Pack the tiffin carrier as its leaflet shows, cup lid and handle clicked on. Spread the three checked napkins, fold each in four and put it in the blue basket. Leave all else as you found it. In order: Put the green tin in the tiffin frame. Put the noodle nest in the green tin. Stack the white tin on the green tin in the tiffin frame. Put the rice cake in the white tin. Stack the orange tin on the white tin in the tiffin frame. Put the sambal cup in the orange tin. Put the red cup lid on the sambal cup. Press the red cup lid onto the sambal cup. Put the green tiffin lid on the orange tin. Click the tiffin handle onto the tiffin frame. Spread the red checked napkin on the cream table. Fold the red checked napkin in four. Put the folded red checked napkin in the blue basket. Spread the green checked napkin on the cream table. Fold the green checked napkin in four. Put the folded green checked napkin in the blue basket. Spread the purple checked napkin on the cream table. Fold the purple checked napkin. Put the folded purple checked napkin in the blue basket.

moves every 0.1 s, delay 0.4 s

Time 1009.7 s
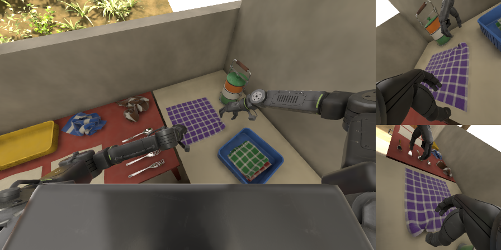C560 R550648349500600500408500538051t513507605i520572605m506572605r492534555l482532550e602559292 L487647318499600500464499407045t513490604i520432605m505432605r492466555l482467550e406609273 E500560

R503521497498513497500e493506505
R502522497499513497500e492508506
R501522497499510498500
R500522498500507499500
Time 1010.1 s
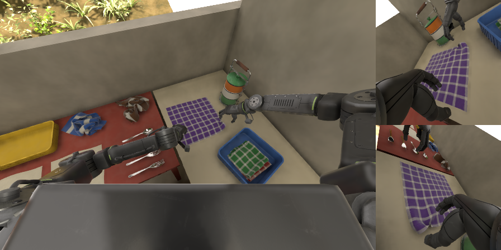C560 R551654349503600498414504550053t513506604i520572605m506573605r492534555l482532550e600560294 L487647318499600500464499407045t513490604i520432605m505432605r492466555l482467550e406609273 E500560

R500521499
R500521499
R500518498
R500514498
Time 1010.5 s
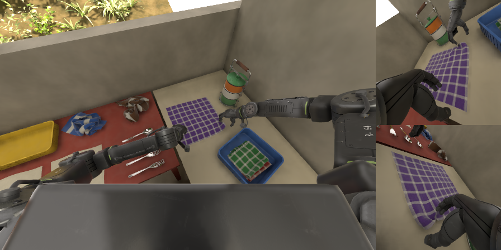C560 R552662348505600496421506560054t513506604i520572605m506573605r492534555l482532550e598563295 L487647318499600500464499407045t513490604i520432605m505432605r492466555l482467550e406609273 E500560

R500508498
R499503499
hold
hold
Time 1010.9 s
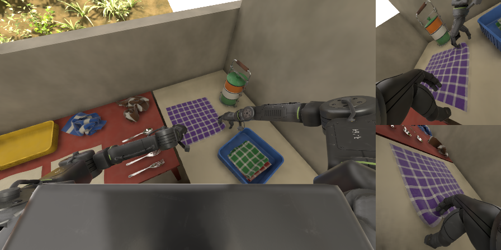C560 R552669348505600496421507562054t513506604i520572605m506573605r492534555l482532550e597569295 L487647318499600500464499407045t513490604i520432605m505432605r492466555l482467550e406609273 E500560

hold
hold
R499500499
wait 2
R499500499
R498500500
R496500502
R494500503m499501500
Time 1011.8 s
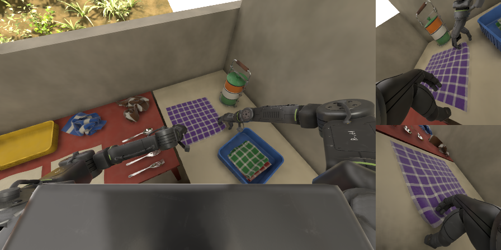C560 R552670348505600496421506562053t513506604i520572605m506572605r492534555l482532550e596570294 L487647318499600500464499407045t513490604i520432605m505432605r492466555l482467550e406609273 E500560

R494500504
R493500504
R493500504m500502501
R493501503
R494501503
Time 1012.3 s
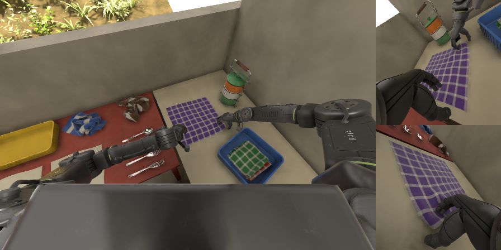C560 R551670349505600496421506562053t513506604i520572605m505572605r492534555l482532550e595571295 L487647318499600500464499407045t513490604i520432605m505432605r492466555l482467550e406609274 E500560

R494501503m500503501
R493500504
R493500504m501504501
R494501504m501505501
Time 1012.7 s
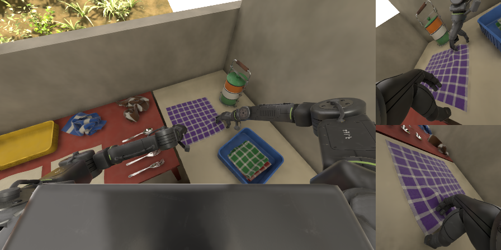C560 R549670351505600496421506562053t513506604i520572605m505571605r492534555l482532550e594571297 L487647318499600500464499407045t513490604i520432605m505432605r492466555l482467550e406609274 E500560

R496501502
hold
Rm500505501
hold
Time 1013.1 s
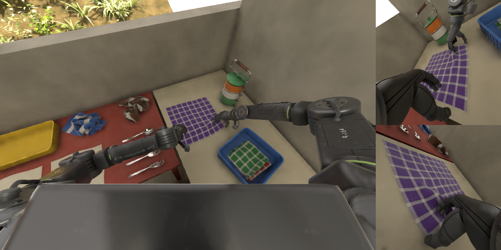C560 R547670353505600496421506562053t513506604i520572605m506571605r492534555l482532550e592572298 L487647318499600500464499407045t513490604i520432605m505432605r492466555l482467550e406609274 E500560

hold
R499498499t500503500i500498500m500499500
R499497499t500509500i500495500m500496500r500500499l500501499
R499495499501499501500t500505500m500495500r500500501l500501500
R498494499502497504500t500505500m500497500r499500500
R498495499504496506500t500499500m500498500r500500501l500500501
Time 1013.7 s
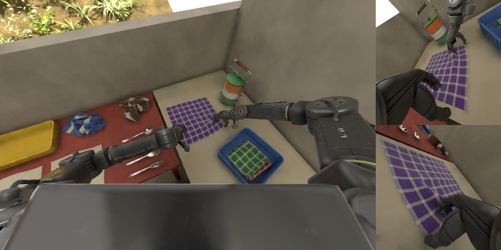C560 R546670353505600496421506562053t513506604i520572605m506573605r492534555l482532550e591572298 L487647319499600500464499407045t513490604i520432605m505432605r492466555l482467550e406609274 E500560

R499496500506495508500
R499497501507494510500 L500499499
R500498501507494510500
R500500500506494509500
